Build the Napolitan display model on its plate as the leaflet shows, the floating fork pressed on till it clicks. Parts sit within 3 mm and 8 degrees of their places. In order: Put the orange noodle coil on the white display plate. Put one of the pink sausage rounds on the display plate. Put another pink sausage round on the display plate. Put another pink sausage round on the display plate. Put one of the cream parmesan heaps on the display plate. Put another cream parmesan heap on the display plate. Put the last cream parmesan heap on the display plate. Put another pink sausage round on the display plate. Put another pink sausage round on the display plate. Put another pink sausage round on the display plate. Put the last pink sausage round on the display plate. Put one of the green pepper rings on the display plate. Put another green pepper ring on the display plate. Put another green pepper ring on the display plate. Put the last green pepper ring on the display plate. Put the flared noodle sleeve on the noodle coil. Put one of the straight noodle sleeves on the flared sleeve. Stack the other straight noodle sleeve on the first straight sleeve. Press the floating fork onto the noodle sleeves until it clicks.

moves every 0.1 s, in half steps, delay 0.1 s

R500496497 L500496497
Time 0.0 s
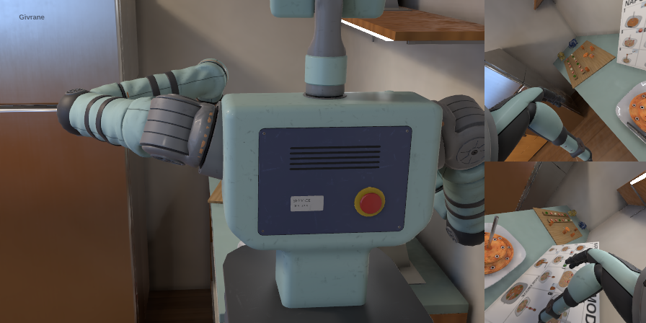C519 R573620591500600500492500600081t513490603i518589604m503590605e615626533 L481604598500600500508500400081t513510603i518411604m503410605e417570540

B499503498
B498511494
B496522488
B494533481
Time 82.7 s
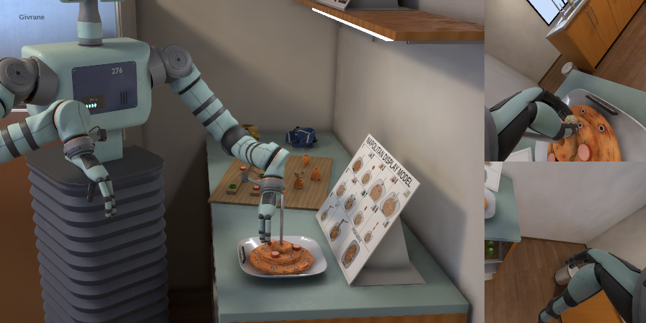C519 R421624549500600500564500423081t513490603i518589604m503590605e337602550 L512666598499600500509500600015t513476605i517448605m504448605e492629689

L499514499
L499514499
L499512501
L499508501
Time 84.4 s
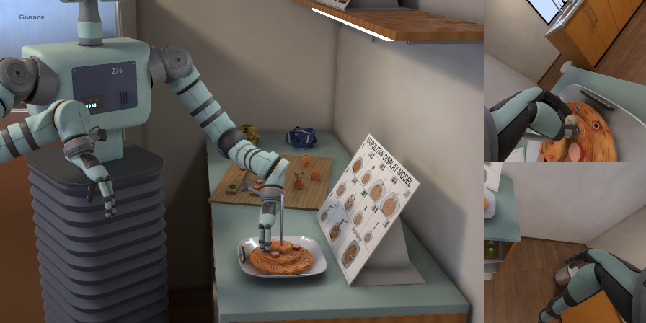C519 R421624549500600500564500423081t513490603i518589604m503590605e336602550 L512672598499600500509500600018t512477605i517446605m503447605e489631688

hold
Lt500502500m500497500
Lt500500499
Lt500499499m500499500
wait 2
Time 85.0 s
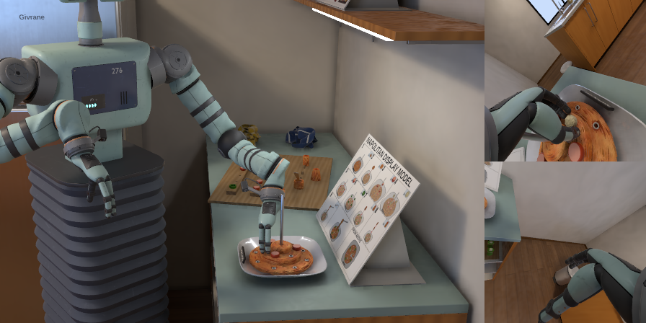C519 R421624549500600500564500423081t513490603i518589604m503590605e336602550 L512672598499600500509500600026t512480604i517442605m503441605e489631688

L499496501
L499492501
L499480504
L499468513500498500500
L500464541500494500500
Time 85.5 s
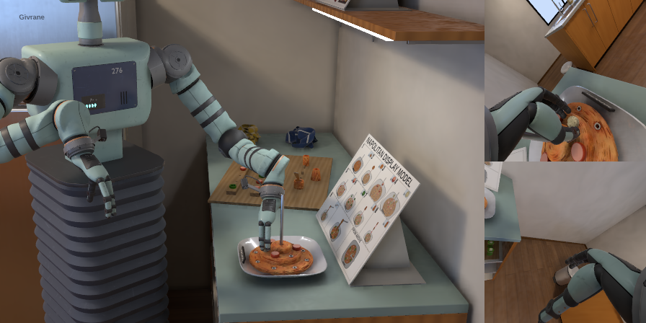C519 R421624549500600500564500423081t513490603i518589604m503590605e336602550 L512669598500600500509500600026t512480604i517442605m503441605e490631688

L500466574500488500500
L501474593500486500500
L502486605501484501500e483500596
L503494609500484503500e473498597
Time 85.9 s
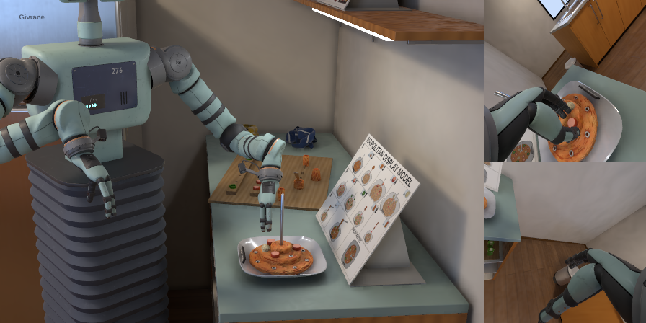C519 R421624549500600500564500423081t513490603i518589604m503590605e336602550 L513663615500600500500500600026t512480604i517442605m503441605e490630703

L503498609499484501500e467492598
L502502608500484500500e462486595
L502502608501484501500e457482591
L500502609501484501500e453478587
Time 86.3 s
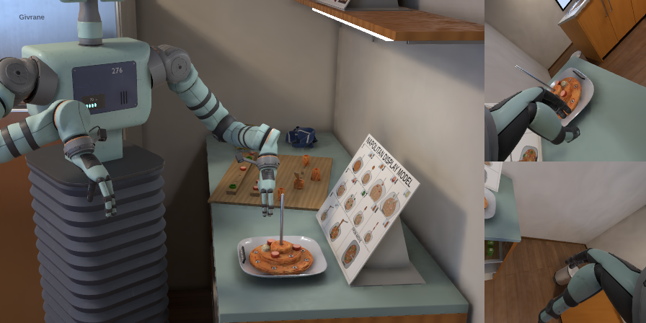C519 R421624549500600500564500423081t513490603i518589604m503590605e337602550 L514663642500600499486501599026t512480604i517442605m503441605e480628730

L500502609503482500500i500499500m500499500e448476583
L502500608501482499500e445472577
L502500608500484500500e441468570
L502502608501484501500e439466563
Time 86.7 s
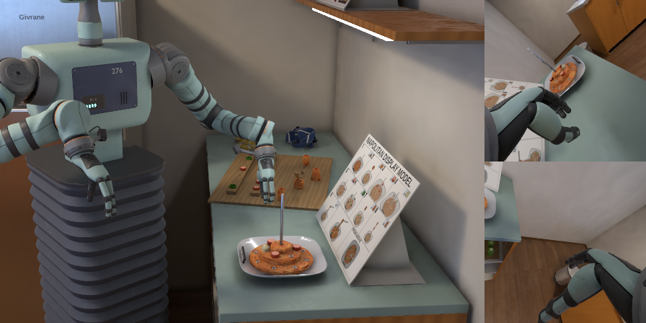C519 R421624549500600500564500423081t513490603i518589604m503590605e337602550 L514664662500600499475500597027t512480604i517441605m503441605e471623744

L502502608501484501500t500501500e437466556
L502502608501484499500e436468549
L502500608501482499500e437466542
L502500608501482501500e441466535
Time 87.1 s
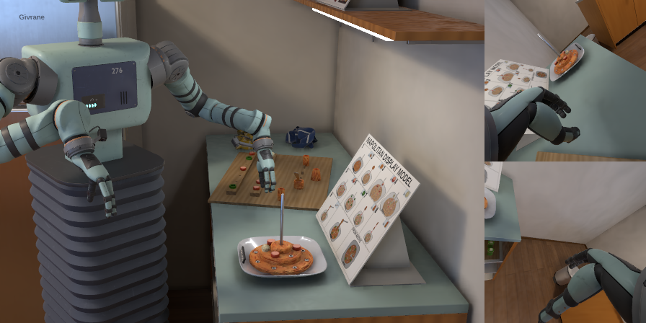C519 R421624549500600500564500423081t513490603i518589604m503590605e337602550 L515665689500600499461500592028t512481604i517441605m503440606e454614759

L503500606501484501500e445470528
L502502605501484499500
L502502605501484499500
L502500608500484500500
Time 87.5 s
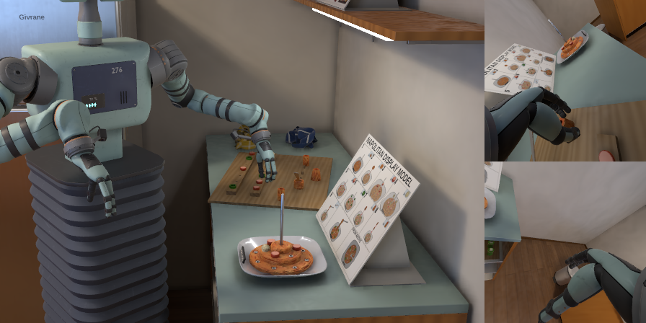C519 R421624549500600500564500423081t513490603i518589604m503590605e337602550 L516665710500600500451500587028t512481604i517441605m503440606e444609763

L502500608500482500500i500499500
L502500605503482500500
L502500605503484500500
L502500605501484499500e483496501
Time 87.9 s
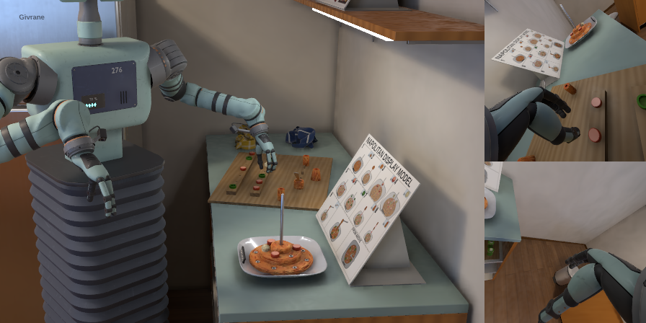C519 R421624549500600500564500423081t513490603i518589604m503590605e337602550 L517666734500600500440500580028t512481604i517440605m503440606e437604766

L503500606500482500500m500499500e489498500
L503502606501484501500e499498501
L503502603503484500500
L503502600503484500500
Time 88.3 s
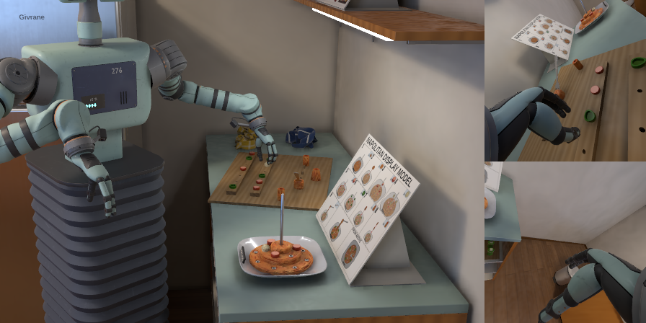C519 R421624549500600500564500423081t513490603i518589604m503590605e337602550 L518666758500600499431500572029t512481604i517440605m503440606e435603766

L503506595503484500500
L502510578503486500500
L502512559503490500500
L500512538501494501500
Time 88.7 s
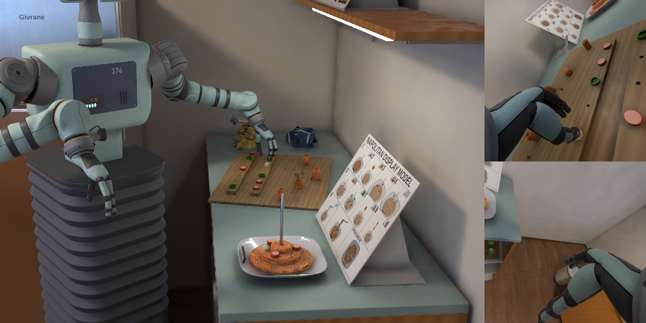C519 R421624549500600500564500423081t513490603i518589604m503590605e337602550 L518668777500600500423500564029t512481604i517440605m503439606e438604766

L499512518500496500500
L500506506
L500500500
hold
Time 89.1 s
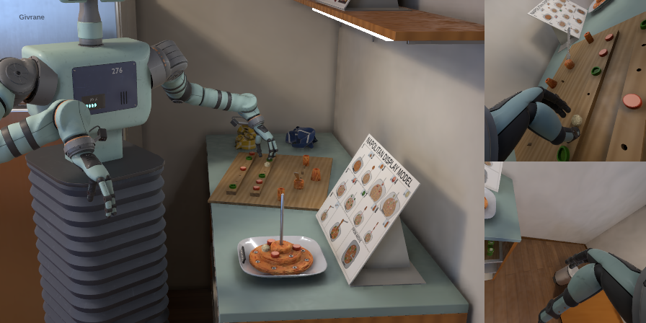C519 R421624549500600500564500423081t513490603i518589604m503590605e337602550 L518671782500600499421501562029t512481604i517440605m503439606e441605766

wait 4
L500496497
hold
hold
hold
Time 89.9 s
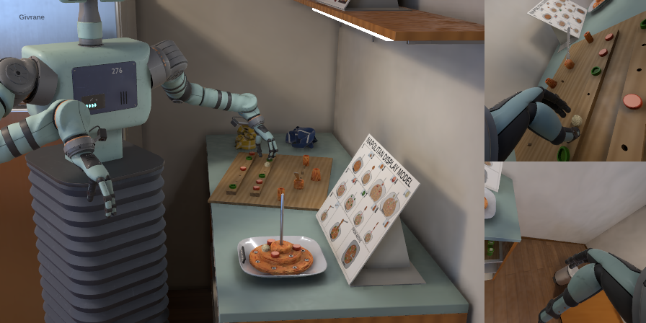C519 R421624549500600500564500423081t513490603i518589604m503590605e337602550 L518671781500600500422500562029t512481604i517440605m503439606e441605766

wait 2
L505506494
L511516491i500501500m500501500
L510520493
L505520494t500499501i500502500m500502500
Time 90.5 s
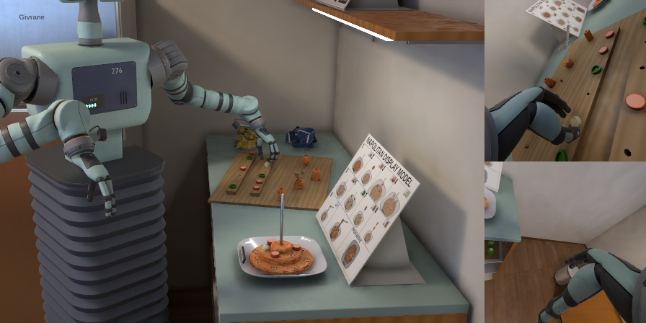C519 R421624549500600500564500423081t513490603i518589604m503590605e337602550 L520674780500600499422500562029t512481604i517440605m503440606e443607765

L500516497t501496499i500503499m500502499
L499512499t500499500i500501500m500501500
hold
hold
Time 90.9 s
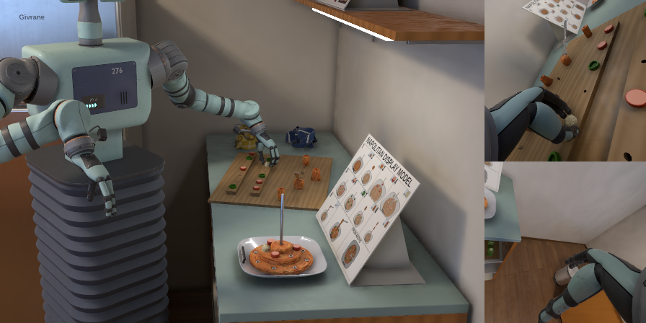C519 R421624549500600500564500423081t513490603i518589604m503590605e337602550 L520678780500600499421501562024t513479604i517443605m503442605e445609763

Lt500499500i500502500m500503500
Lt500496500i500505500m500505500
Lm500506500
Lt500496500i500505500m500505500
Lt500496500i500505500m500500499
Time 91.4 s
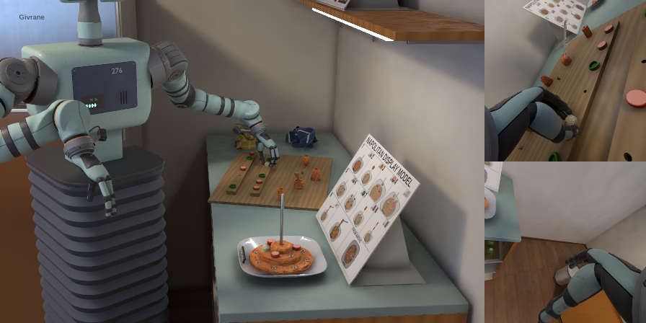C519 R421624549500600500564500423081t513490603i518589604m503590605e337602550 L520678780500600499422501562020t513477604i517445605m503444606e445609763

Lt500501500i500506500
Lt500499500i500502500m500503499
Lt500496499i500503499m500504500
Lt501495499
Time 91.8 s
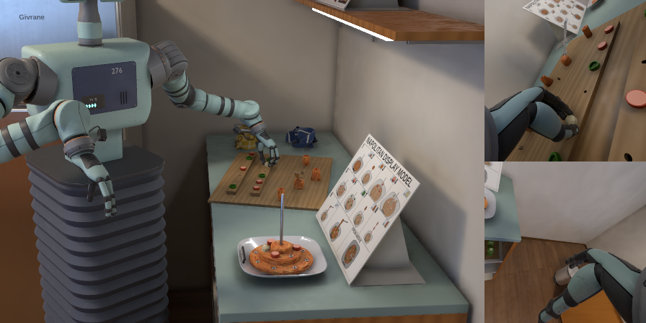C519 R421624549500600500564500423081t513490603i518589604m503590605e337602550 L520677780500600499421501562018t512477605i517448606m503446605e445609763

L500490500t501495499i500503499m500503500
L499476499i500504499
L498462487
L499456469
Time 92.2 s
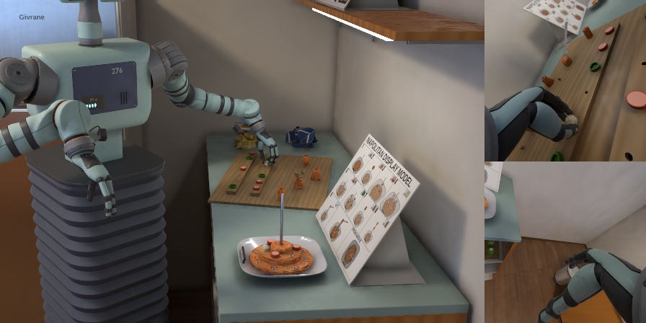C519 R421624549500600500564500423081t513490603i518589604m503590605e337602550 L520675780500600500421500562015t513476604i517448606m503448606e444608764

L500458438500498500500
L500464411500496500500
L500474400500496500500
L500482394499496499500
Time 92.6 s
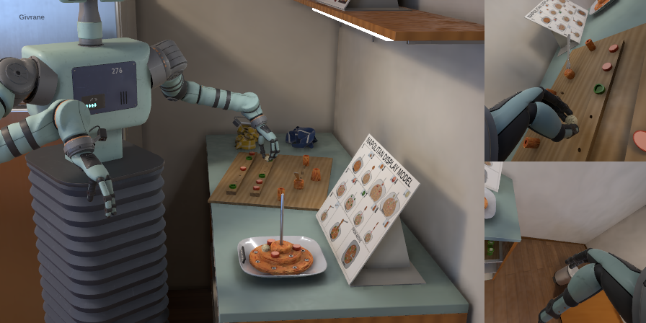C519 R421624549500600500564500423081t513490603i518589604m503590605e337602550 L520667765500600501420499560015t513476604i518448606m503449606e435602767

L500488391497496500500e483516489
L501490392e492528485
L503490394499498499500e502522489
L500490394499496499500e507520490
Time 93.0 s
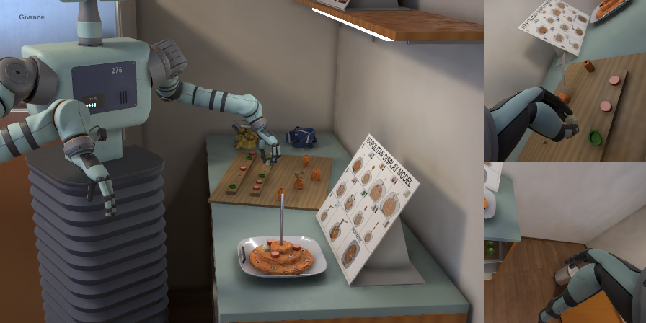C519 R421624549500600500564500423081t513490603i518589604m503590605e337602550 L520664744500600501419499558015t513476604i518448606m503449606e433605765

L500490394497496500500e514528485
L500490394499496501500e522536479
L503490394500496500500e526542475
L503490394499496499500e531546469
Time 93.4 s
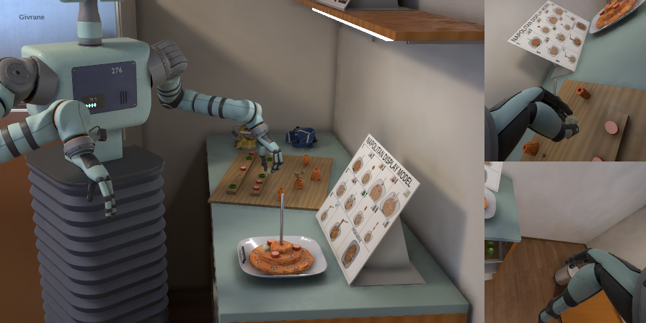C519 R421624549500600500564500423081t513490603i518589604m503590605e337602550 L520663720500600500417499556015t513476604i518448606m503449606e435611762

L500490394e535550462
L500490394499496501500e541552456
L500490397500496500500e545552449
L500490397500496500500e546552441
